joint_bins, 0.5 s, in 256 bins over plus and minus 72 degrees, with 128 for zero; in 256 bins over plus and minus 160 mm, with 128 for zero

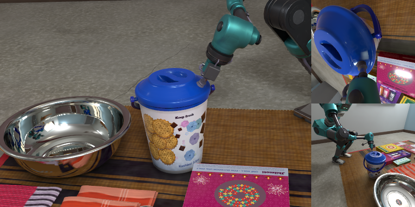R joints 71 14 -70 82 2 -90 12, 515 -95 244, 31 -36 -88, -72 52 -46, 0. Torso joints 32. Camera 1225 867 775, -46 -78 -43, -84 54 -7

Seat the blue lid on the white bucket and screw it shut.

131 117 134 112 130 124 139 0 128
